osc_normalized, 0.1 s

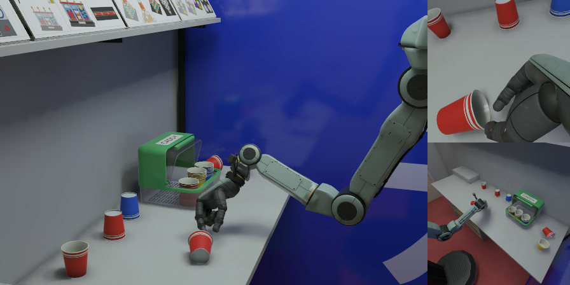R 612 207 63, -33 66 -68, 93 11 -34, 9, tips 19 36 148, 21 76 151, 8 52 90, -13 49 80. Base. Camera -158 1530 742, 48 -84 -26, -87 -50 1

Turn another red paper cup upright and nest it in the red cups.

[-0.038, 0.050, -0.019, 0.003, 0.002, 0.014, 0.87, -0.001, 0.008, 0.000, 0.000, -0.018, -0.006, 0.000, 0.000, 0.000, 0.000, 0.000, 0.000, 0.000, 0.000, 0.000]
